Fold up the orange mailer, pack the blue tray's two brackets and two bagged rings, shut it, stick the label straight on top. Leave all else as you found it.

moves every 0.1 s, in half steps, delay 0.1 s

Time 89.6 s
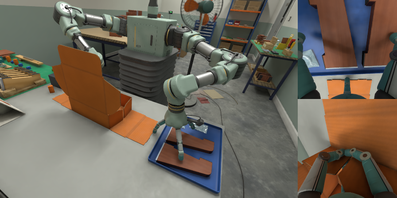C533 R423619409476583450580546539003t500487646i505496643m491498645e395520463 L541618349514599492501492400142t500603631i590448633m417451638e593547387

L492494504506500512500m487494490
L490488503508500516500m486493488
L488486506510500520500m484492487
L483484507514500522500m483491485
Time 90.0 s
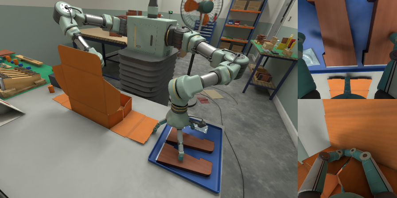C533 R423619409476583450580546539003t500487646i505496643m491498645e395520463 L541617350506600496502496400142t500603632i590448633m418453639e595547388

L477486511514502525500m481490484
L470486515514502522500m479489482
L463488520512500518500t500502498i502499498m476487478
L454498526505500506500i502499499m474486476
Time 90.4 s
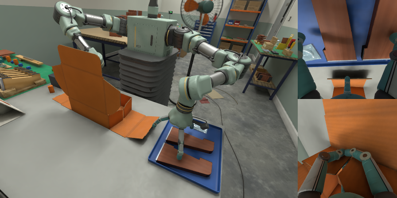C533 R423619409476583450580546539003t500487646i505496643m491498645e395520464 L537614352490599506501506400142t500604631i590448632m408448632e598548390

L454508523495500494500m484491481
L466510517492500484500i501499499m493495488
Ri487499494 L476508513490500480500m495496491
L483508510488500479500m497498494
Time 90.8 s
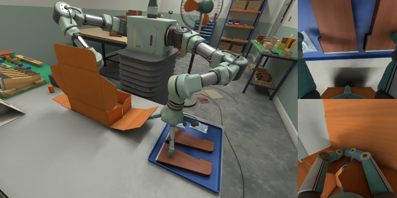C533 R423619409477583450580546539003t500487646i505496643m490497645e395520464 L531616355495600503501503400142t500605630i592447631m397441620e595549388

L484508508486500478500m499500497
L481510509486500475500m501501499
L477510511486500475500m503501500
L472508515490500480500m503501499
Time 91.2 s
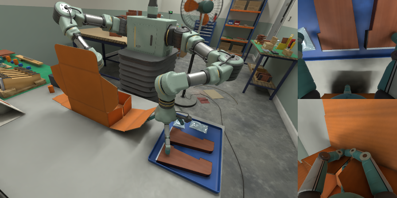C533 R423619409477583450580546539003t500487646i505496643m490497645e395520464 L529618356509599495501494400142t500605630i592447632m399442623e589548386

L470504515494500488500m502501497
L468500517m500500494
L471500516501500498500m497498491
L479496512504500505500m496497489
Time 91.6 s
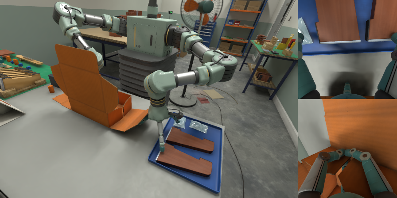C533 R423619409476583450580546539003t500487646i505496643m490497645e395520464 L525619359516598491501491400142t500605630i592447632m403444628e582548383

L487494508507500510500t500498502i498501501m502501498
L489486505508500516500m506504504
L487480505510500520500t500496503i497502502m506504504
L483472507510500517500
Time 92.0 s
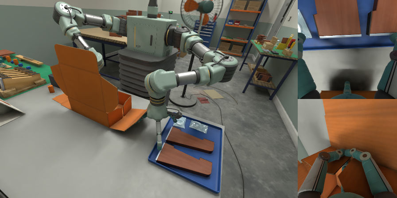C533 R423619409476583450580546539003t500487646i505496643m490497645e395520464 L522618360509600495502495400142t500603631i589448633m408447632e582549384

L477466511510500514500t500496503i496502502m502501500
R495540504500502503500 L471460513506500509500i497502502m503502502
L465456514504500508500t500498503i496502504m504502503
L458456514503502507500t500498502i497502503m503502502
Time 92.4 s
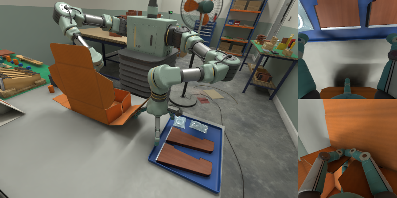C533 R423619409477583449580546539003t500487647i504496643m490497645e394520464 L519612362500600500502500400142t500599635i586450635m415451636e585548384

L455458512503502507500t500497503i496502504m503502502
R493538503 L455464512503500507500t500495504i497502503
L455466512504498508500i495503504m503502503
L455472512503500510500t500495503
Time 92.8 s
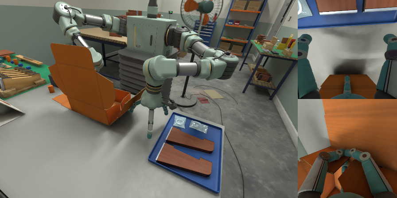C533 R423619409477583450580546540004t500487647i504496643m490497645e395520464 L511605364495600502501502400142t500595639i582453639m421454640e581546383

L455476512502500511500t500494503i490506505m505503503
L455480512498500513500t500485506i478512509m518510507
L456482513497500515500t500483507i475514509m521513507
L466488510498500513500t500501500i505497498m493497497
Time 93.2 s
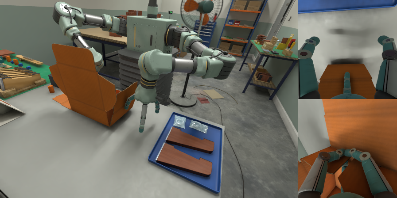C533 R423619409477583450580546539004t500487647i504496643m490497645e395520464 L503601366488599502501502400141t500583644i566462647m435462647e578546382

L474492506499500509500t500508498m482491494
L485496504499500504500m478488491
Lm485492492
Lm489494494
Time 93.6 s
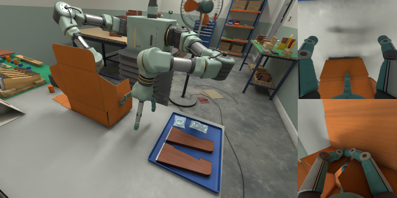C533 R423619409476583450580546539004t500487647i504496643m490497645e395520463 L499600368483599501501501400142t500587644i574457644m425457644e577547382

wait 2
Lm494497496
Lt500499501i500500501m496497497
L500502500502500501500
L504504498t500496502i497502502m501500501
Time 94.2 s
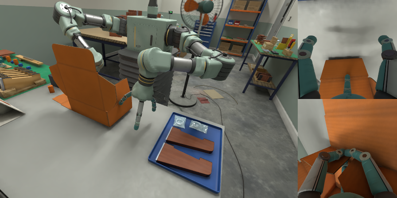C533 R423619409476583450580546539004t500487647i504496643m490497645e395520464 L499600368483599501501501400142t500588644i576456643m422455643e577547382

L512506497505500503500t500495502i494504503m509505504
L521508495507500505500t500489503i487508505m517510507
L526506491508500506500t500481505i476514507m528516508
L526504491507502505500t500479505i473516506m528516506
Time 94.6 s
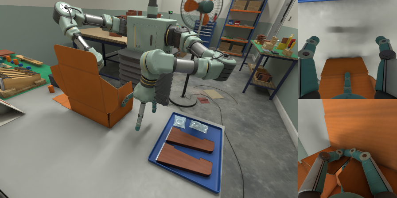C533 R423620409476584451580546539004t500487647i504496642m490497645e395520463 L501601367481598503501503400142t500581646i569460647m432461647e580548383

L523500489504502505500t500475504i468519502m532518501
L519496491502500504500t500483501i479512500m520511498
L514492490502500504500t500497499i497501499m501500498
L509490494504500505500t500506496i510494495m488493495
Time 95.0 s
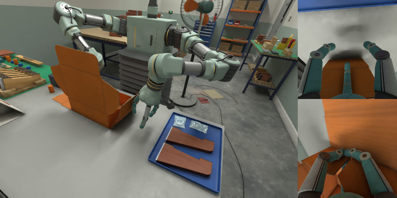C533 R423620409476584451580546539004t500487647i504496642m490497645e396520463 L506601365478597506500506400071t500553652i535480652m467481652e585549384

L503488495t500508495i518490495m481489496
L500486497504500505500t500493497i504498496m494497496
L496486499t500499498i506497498m491495497
L496490499t500509499i510494499m486492497
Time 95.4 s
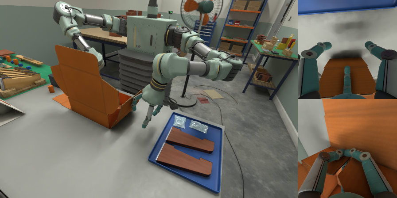C533 R423620409476584451580546539004t500487647i504496642m490497645e396520463 L507599365475596508500508400093t500556647i547473648m454473647e587548385

Lt500520500i517490500m476486497
Lt500516500m479487497
Lt500509500m485491497
Li503498499
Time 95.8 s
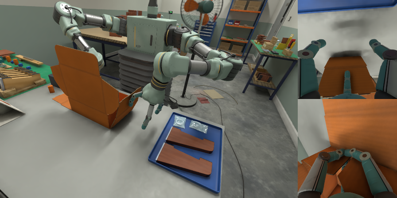C533 R423620409476584451580546539004t500487647i504496642m490497645e396520463 L507598365474596509500509400129t500571647i560465647m434462645e587548385

Lm497498499
Lt500499500m500500501
Lm502502502
Lm504503502
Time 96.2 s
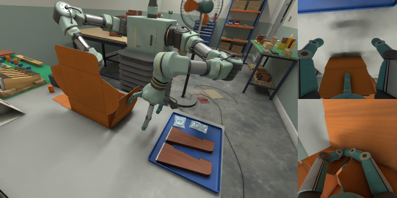C533 R423620409476584451580546539004t500487647i504496642m490497645e396520463 L507598365474596509500509400137t500574647i563464647m428458644e587548385

Lm505503501
Lm505503501
Lm504502501
Lm503502501
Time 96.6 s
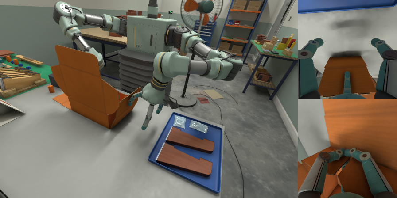C533 R423620409475584451580546539004t500487647i504496642m490497645e396520463 L507598365474596509500509400132t500573647i563463646m434462646e587548385

hold
hold
L490498503502500501500t500499500i497502501m503502501
L485496507t500494501i490506502m510505502
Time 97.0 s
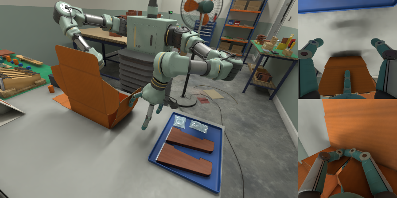C533 R423620409475584451580546539004t500487647i504496642m490497645e396520463 L507598365474596509500509400129t500573647i563463646m437464647e587548385

L472494512502500504500t500483502i477513502m522513502
L464492516504502505500t500480502i474515501m525514501
L457492519505502506500t500475499i469518496m530518496
L454492519505502506500t500481497i480511495m520511495
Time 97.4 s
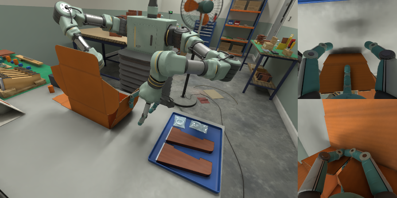C533 R423620409475584451580546539004t500487647i504496642m490497645e396520463 L503597367471595511499511401080t500554649i539477649m461477649e585549384

L456494517503500507500t500515498i521488499m476486498
L458496517500500507500t500510499i519489501m475485500
L460498515497500508500t500515499i521488500m468482496
L462500512496500509500t500501499i505497499m484491496
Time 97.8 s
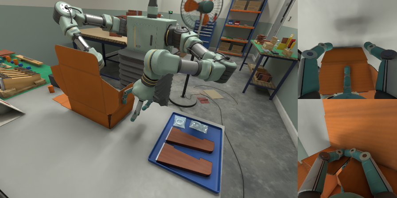C533 R423620409476584451580546539004t500487647i504496642m490497645e396520463 L495596370467594512498512401093t500555647i545474647m452472647e581550383

L463502510496500509500t500503499i505497499m487493496
L465502512496502509500t500499500i500500499m501501500
L466504510496500509500i499500500m506505502
L466506510496500509500t500495500i495503500m507505502
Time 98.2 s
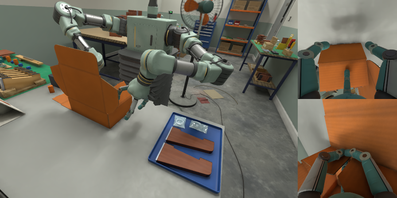C533 R423620409476584451580546539004t500487647i504496642m490497645e395520463 L489596372462592510497509400103t500557646i550471646m446468645e578553383

L467508508496500509500t500486499i484510499m515510501
L469510510496500509500t500481498i477513497m519513499
L470514508495500507500t500474495i470518492m527518494
L471516509497500505500t500480496i476514492m525516492
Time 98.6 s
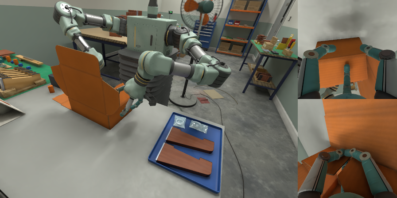C533 R423620409475584451580546539004t500487647i504496642m490497645e396520463 L484597373456589508496507400060t500540645i531482645m468481645e577555383

L471518509495500504500t500493499i491505497m509506497
L473518510t500506503i508495504m492496504
L472518512493500500500t500519504i524486507m476486507
L469522512492500497500t500508503i514492506m481490509
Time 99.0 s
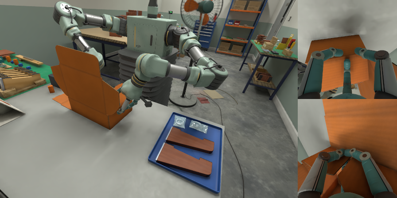C533 R423620409475584451580546539004t500487647i504496642m490497645e396520463 L480599374453588505496504400033t500532644i521488642m486491638e575558384

L464528516490498490500t500508502i512493503m471485509
L464534519487496483500t500500501i503498501m467483511
L467540518483494476500m461480511
L476544517481492472500t500497500i498501500m464482508
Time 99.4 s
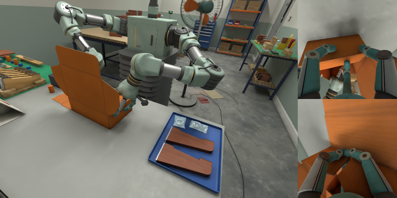C533 R423620409475584451580546539004t500487647i504496642m490497645e396520463 L476603376458591499497498400062t500541647i535480647m469483646e570558383

L490530507478492472500t500497499i497501499m495497500
L494526508481492474500t500493498i491504498m519510497
L495524507482494477500m524512497
L497524505485494480500m520510497
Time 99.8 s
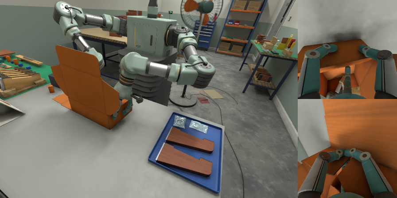C533 R423620409475584451580546539004t500487647i504496642m490497645e396520463 L475608377473595486502486401068t500540646i534483646m458477647e560556381

L497522505486496482500t500494499i494500499
L499520504487496483500t500493499i494500499m508504499
L499518504489496487500t500491499i492502499m506503499
L500518503491496489500t500490498i491503498m506503499
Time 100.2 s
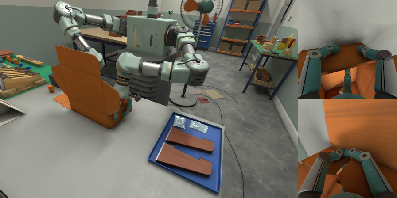C533 R423620409475584451580546539004t500487647i504496642m490497645e396520463 L475611377483596476503476403053t500537646i529486645m470484646e554554381

L500518503493498493500t500489498i491504498m507503499
L499516502495498494500t500489498i491504498m509504499
L499516502496498495500t500489497i491504498m509504498
L499514502495500497500t500489497i490504498m509504498e490496500
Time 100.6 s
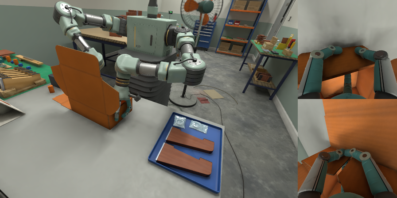C533 R423620409475584451580546539004t500487647i504496642m490497645e396520463 L476614377488595472504472404038t500529645i523491643m476488645e551554381

L499510502t500488496i490504497m509504498e496494499
L500510503t500488496i490503497m510505497
L502510501498500499500t500487496i490503497m512506497
L502510501t501486496i490503497m513507496
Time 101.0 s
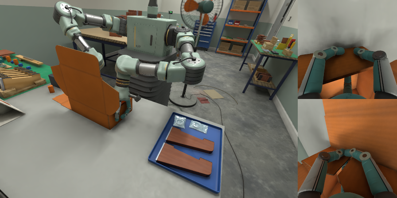C533 R423620409475584451580546539004t500487647i504496642m490497645e396520463 L476614377488594469504470405032t500526644i519495643m477489644e551553380

L503512500t501486495i490503496m514508495
L503512500500500497500t501486494i490503495m516509494e501494498
L503514500498502499500t501485493i489503495m517510493
L504514498t501484493m518511492
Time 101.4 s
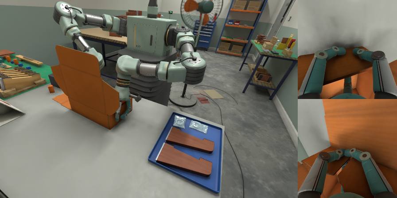C533 R423620409475584451580546539004t500487647i504496642m490497645e396520463 L476614377487594468505469405029t500524645i517497642m477489644e551553380

L504514498498500499500t501484493i489502496m519512492
L503516500498500499500t501483492i489502495m520513491
L503516500497500500500t501483492i488502495m521514490
Lt501482491m522515489
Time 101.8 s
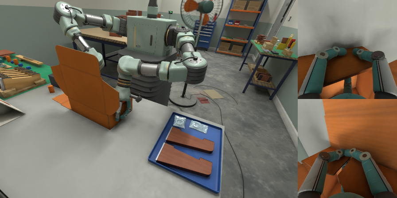C533 R423620409475584451580546539004t500487647i504496642m490497645e396520463 L476615377485593467505468405028t500524644i516498641m477489644e552552380

L503514500498502499500t501481491i487501495m523515489
L503514500498502499500t501481491i487501494m524515488
L501512498500502500500t501481490i487501494m525516487
L501512498500502503500t500482491i482503490m529514485
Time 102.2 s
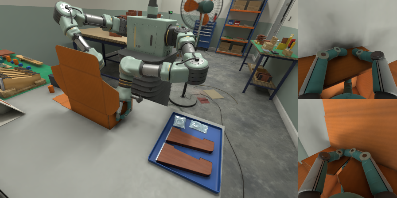C533 R423620409475584451580546539004t500487647i504496642m490497645e396520463 L477615377482593466505467406025t500522644i514499641m477490644e554553380

L503512500505504506500i482503490m530514484
L503510500506506509500t500482491i482503489m531515483
L503510500508508513500
L503508500508508513500
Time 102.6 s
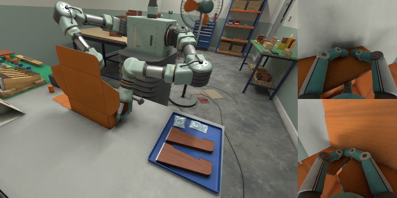C533 R423620409475584451580546539004t500487647i504496642m490497645e396520463 L477615376476592469505469405022t500520643i512501639m477489644e558555381

L502508501508510513500
L502506501508508513500i485501492
L500504503506508512500
L499504504504506508500t500483492i483502492m528514483
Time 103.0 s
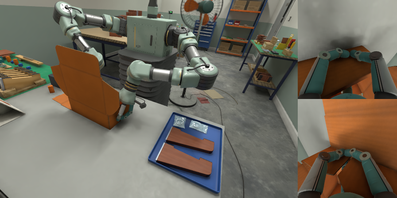C533 R423620409475584451580546539004t500487647i504496642m490497645e396520463 L477616376466591475503474403011t500515641i508502637m485493642e565558382

Li484502492
Lt500485493i484502492
Lt500483492i483503491m525513483
Lt500482491i483503490m526513482
Li483503490m527514481
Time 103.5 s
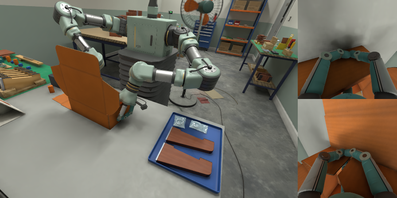C533 R423620409475584451580546539004t500487647i505496642m490497645e396520463 L478616376464590476503475403007t500513642i506503638m487495643e568559383

hold
hold
L493508507494498491500
L491512509487492481500
L491518509484492481500
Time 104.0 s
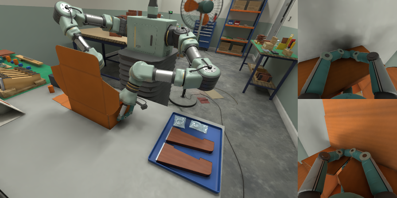C533 R423620409475584451580546539004t500487647i505496642m490497645e396520463 L478615376465590475503474404006t500512643i506504638m487495643e567559382

L493522507485496490500
L495528507488500499500
L495532507489502502500e500514503
L495538507489502505500e492488497
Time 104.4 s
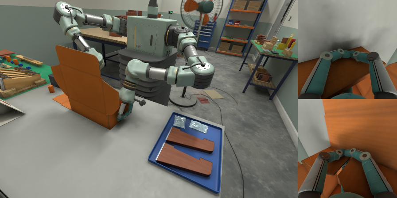C533 R423620409475584451580546539004t500487647i505496642m490497645e396520463 L477616376472589464506464407006t500513643i506504638m488496643e561558381

L495542507490502503500e480456490
L491544509492502504500e459420485
L493548510493504503500e438398487
L489550512493506503500e411384498
